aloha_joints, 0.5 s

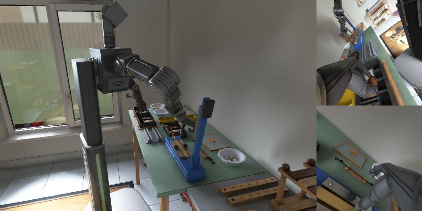R joints 17 87 -66 130 6 -55 100, 345 -355 143, 0 0 -100, 94 -34 0, 74, tips 13 -4 105, 20 83 106, 6 83 105, -9 34 55, -18 33 50. L joints 58 69 -106 113 98 -29 -65, 314 216 92, 0 0 -100, -1 100 0, 13, tips 12 -21 105, 12 -55 106, 5 -37 59, -8 -34 52, -18 -33 47. Torso joints 866. Base. Camera -292 -1149 652, 47 83 -32, 87 -50 -2
[1.009, 1.211, -1.853, 1.980, 1.709, -0.500, -1.141, 0.16, 0.012, -0.021, 0.105, 0.012, -0.055, 0.106, 0.005, -0.037, 0.059, -0.008, -0.034, 0.052, -0.018, -0.033, 0.047, 0.293, 1.518, -1.154, 2.276, 0.105, -0.964, 1.751, 0.92, 0.013, -0.004, 0.105, 0.020, 0.083, 0.106, 0.006, 0.083, 0.105, -0.009, 0.034, 0.055, -0.018, 0.033, 0.050, 0.866, 0.000, 0.000, 0.000]

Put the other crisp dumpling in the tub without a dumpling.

[1.009, 1.211, -1.854, 1.982, 1.707, -0.499, -1.139, 0.00, 0.012, -0.026, 0.104, 0.013, -0.049, 0.104, 0.005, -0.037, 0.059, -0.008, -0.034, 0.053, -0.018, -0.033, 0.048, 0.293, 1.519, -1.155, 2.276, 0.105, -0.964, 1.752, 0.92, 0.013, -0.004, 0.105, 0.020, 0.083, 0.106, 0.006, 0.083, 0.105, -0.009, 0.034, 0.054, -0.018, 0.033, 0.050, 0.866, 0.000, 0.000, 0.000]
